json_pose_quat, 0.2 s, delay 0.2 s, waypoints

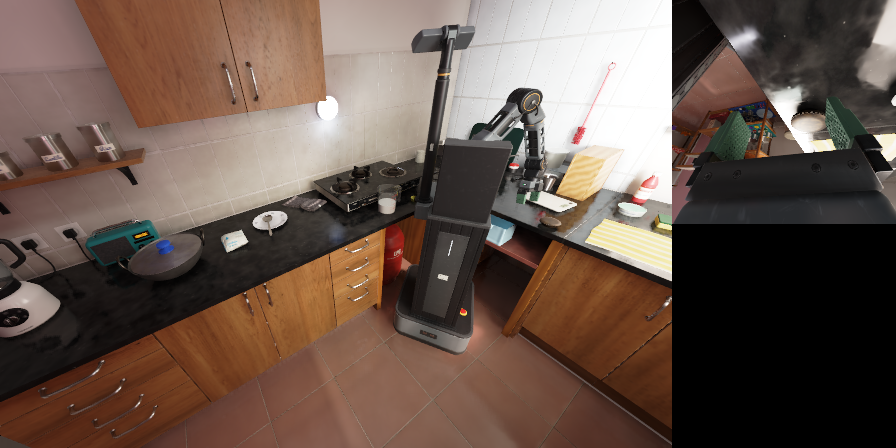R 193 -318 933, -24 -9 -97, 73 -67 -12, 94. Base. Camera -1222 59 1583, 73 40 -55, 44 -90 -7
{"arm": {"position": [0.193, -0.318, 0.933], "rotation": [0.006, -0.904, -0.407, 0.130], "gripper": 0.094}, "base": [0.000, 0.000, 0.000]}

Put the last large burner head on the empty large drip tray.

{"arm": {"position": [0.158, -0.411, 0.917], "rotation": [-0.034, -0.957, -0.251, 0.143]}, "base": [0.001, 0.000, -0.001]}
